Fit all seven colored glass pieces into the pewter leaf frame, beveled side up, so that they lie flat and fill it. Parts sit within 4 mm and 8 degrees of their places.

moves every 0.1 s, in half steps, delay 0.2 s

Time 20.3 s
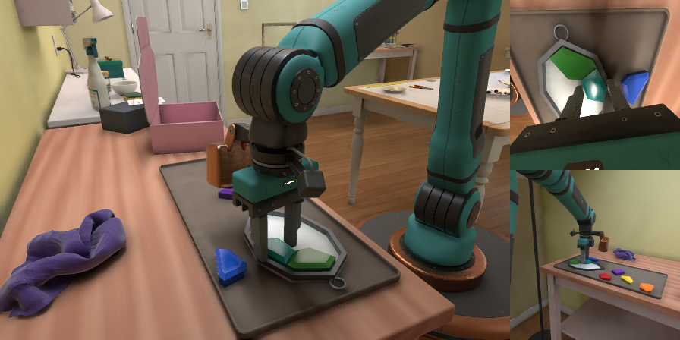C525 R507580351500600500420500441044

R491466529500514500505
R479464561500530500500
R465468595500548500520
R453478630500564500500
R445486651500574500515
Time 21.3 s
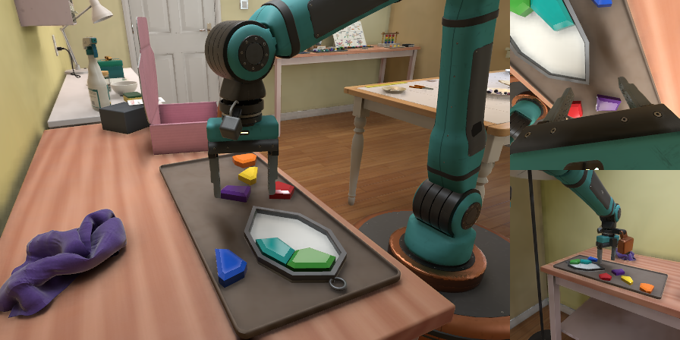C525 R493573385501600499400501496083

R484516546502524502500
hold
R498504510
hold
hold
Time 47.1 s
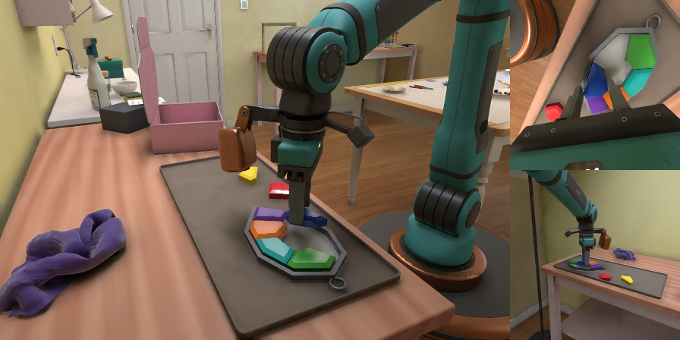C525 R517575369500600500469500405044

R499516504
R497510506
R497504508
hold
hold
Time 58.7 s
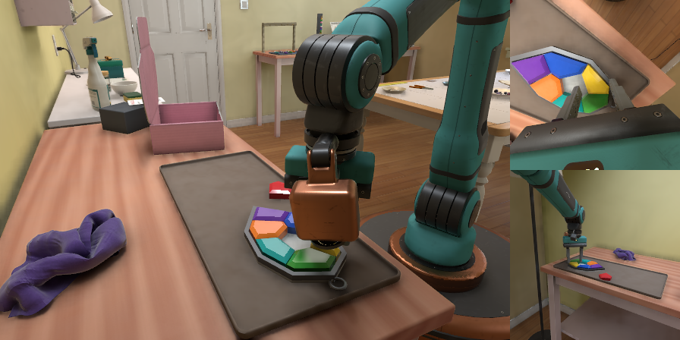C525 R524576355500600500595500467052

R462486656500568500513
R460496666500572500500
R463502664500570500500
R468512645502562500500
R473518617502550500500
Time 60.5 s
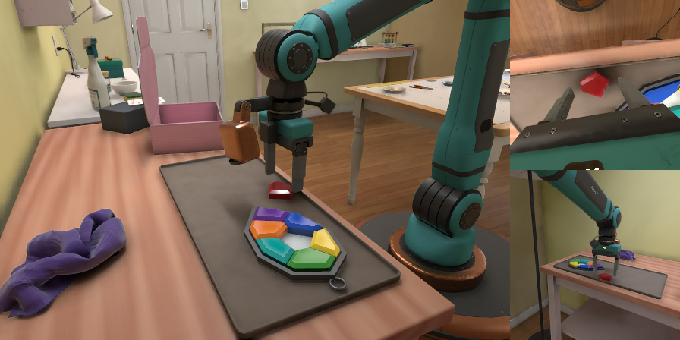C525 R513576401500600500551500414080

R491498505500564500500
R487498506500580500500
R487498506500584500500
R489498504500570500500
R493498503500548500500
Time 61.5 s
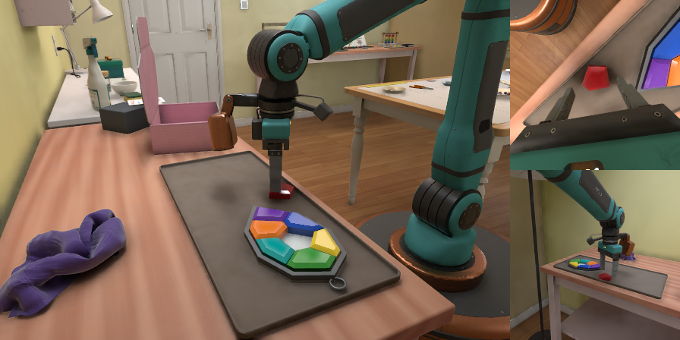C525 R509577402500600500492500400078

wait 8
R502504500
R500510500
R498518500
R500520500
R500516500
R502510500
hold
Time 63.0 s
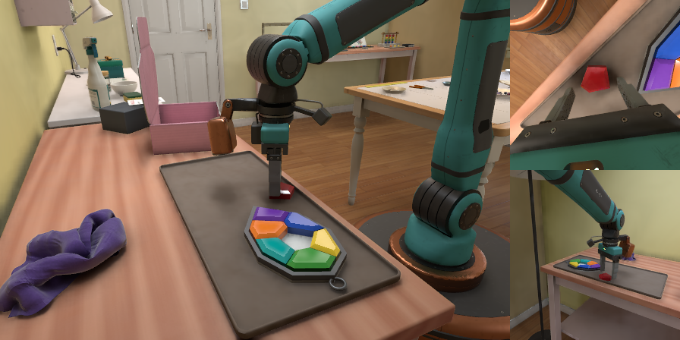C525 R509579402500600500492500400078

hold
hold
R502498500500502500472
hold
hold
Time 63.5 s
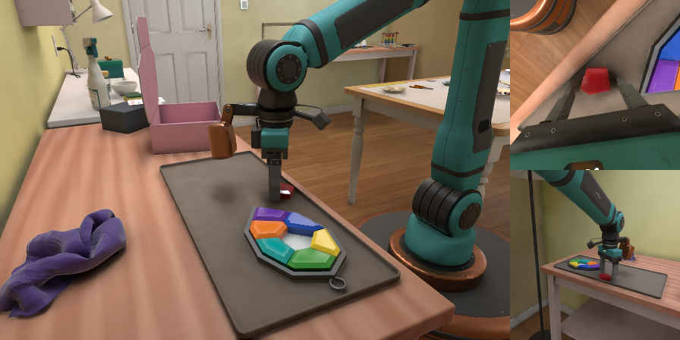C525 R509581402500600500491500400078

hold
R502498500500500502496
hold
hold
hold
R502490500
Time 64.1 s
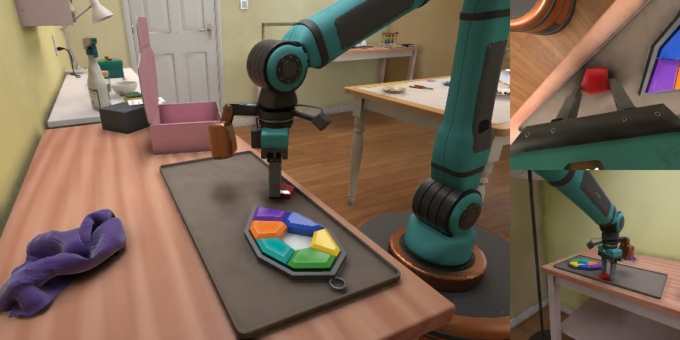C525 R509581402500600500491500400052

R502482498500498500500
R503464494500490500500
R504452487500476500504
R507450471500448500500
R510458455500420500500
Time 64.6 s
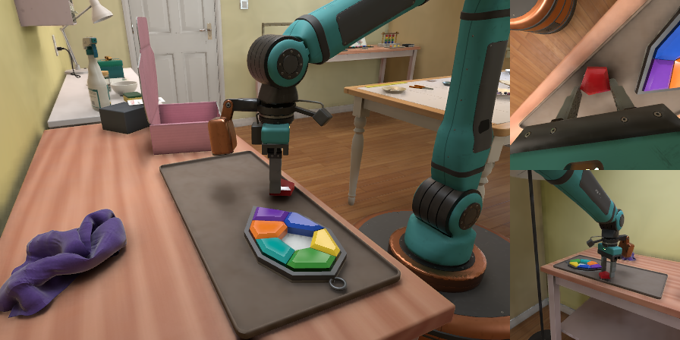C525 R509578402500600500493500400052

R511470439500394500500
R513482429500376500500
R514490423500366500500
R514494421500362500500
R516496420500360498500
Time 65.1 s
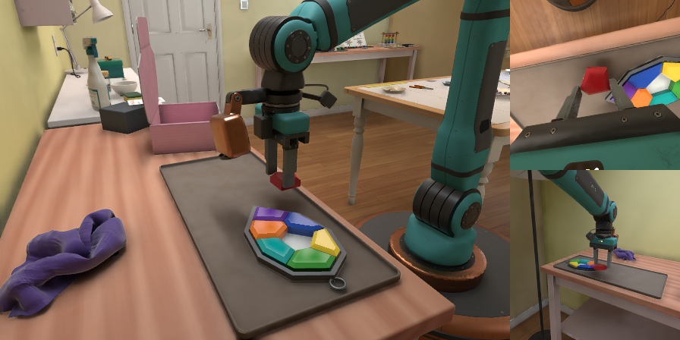C525 R511571392500600500552501415052

R516498420498358498500
R514498419498358498500
R514498419498358500500
R514498421498358500500
R516498420500360500500
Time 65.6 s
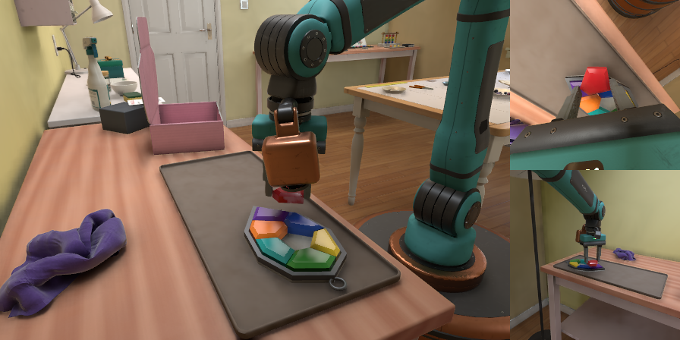C525 R513571376500600500600500494052

R516500422500362500500
R515502426500370500500
R511510437500386500500
R509516449500408498500
R506516467500438500500
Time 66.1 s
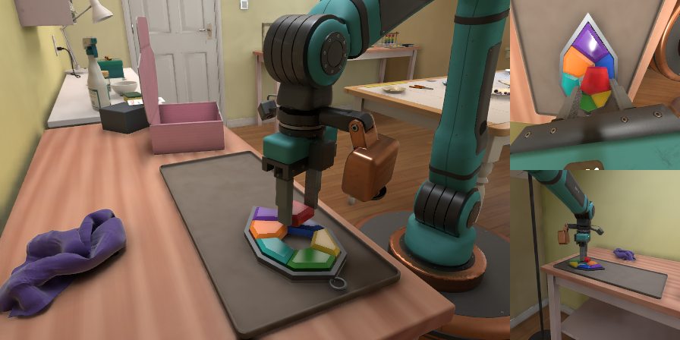C525 R516571360500600500564500577052

R505512481500464500500
R504506491500482500500
R503502496
hold
hold
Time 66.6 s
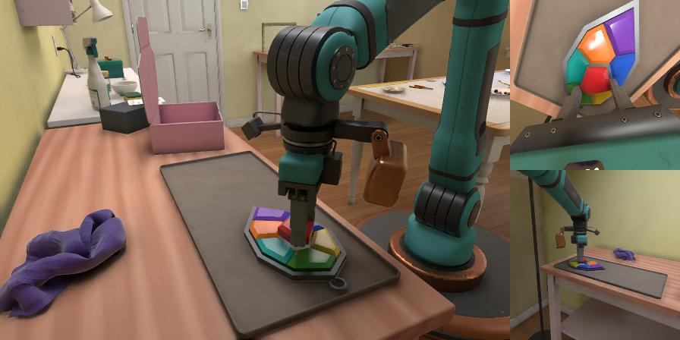C525 R517574354500600500533500595052

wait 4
R503498509
R506500513
R506504513500498500500
R505508509
R501510504
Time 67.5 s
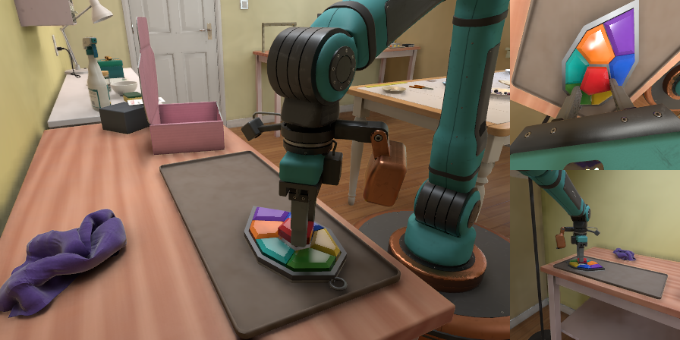C525 R517575355500600500532500595052

R502512502
R502508502
R502506502
hold
hold
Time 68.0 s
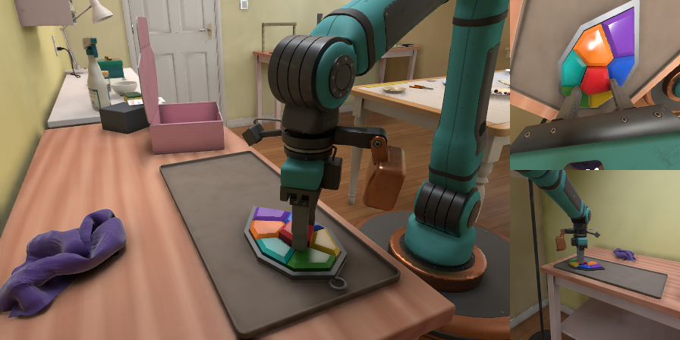C525 R517577356500600500531500595052

hold
hold
R502498500500500500510
R502498500500500500506
hold
hold
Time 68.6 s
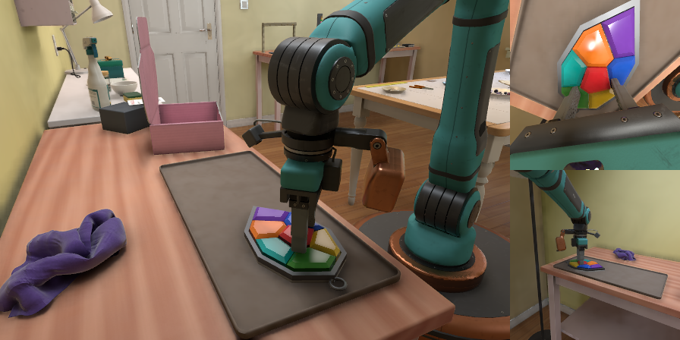C525 R517577356500600500531499595062

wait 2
R500490502
R502478502
R502450502
R505422505498500500526
R512396512
R523382520500500500537
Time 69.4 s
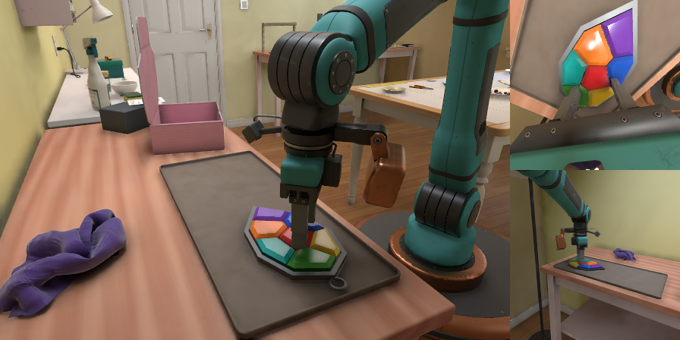C525 R517575356500600501531499595058

R533384530
R540398536
R535428531
R526454523
R514476513
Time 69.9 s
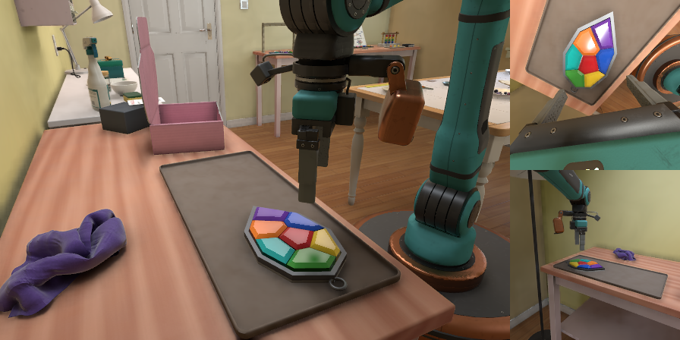C525 R521554360500600500531500595110

hold
hold
hold
hold
hold
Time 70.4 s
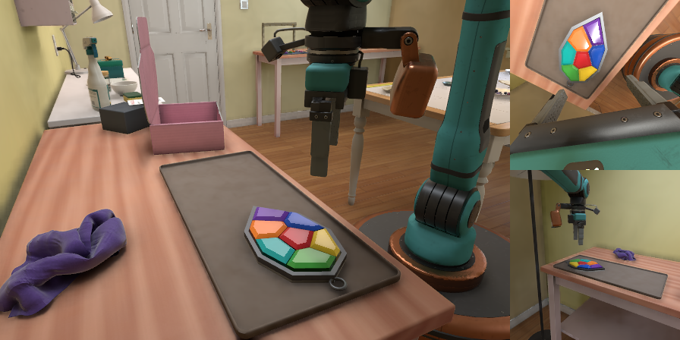C525 R524549363500600500531500595110

hold
hold
hold
hold
hold
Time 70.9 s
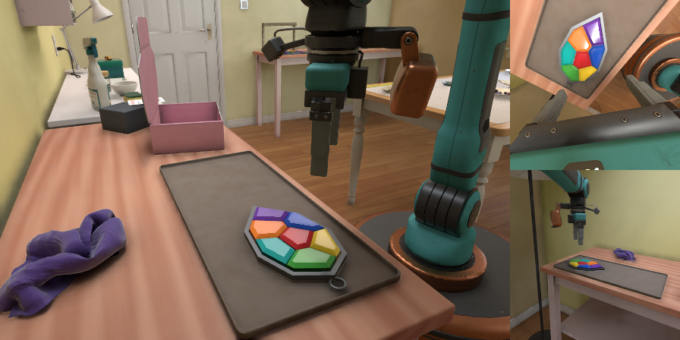C525 R525549363500600500531500595110

hold
hold
hold
hold
hold
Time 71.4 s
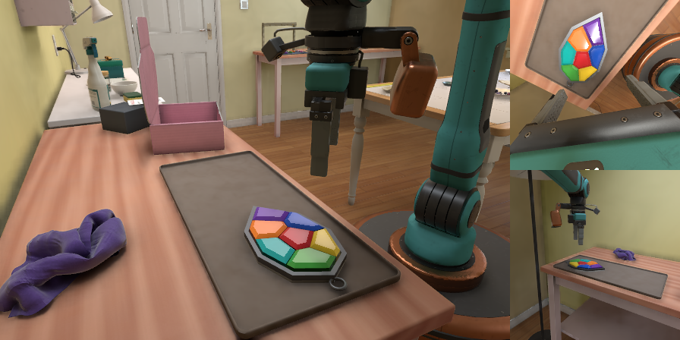C525 R525549363500600500531500595110

done
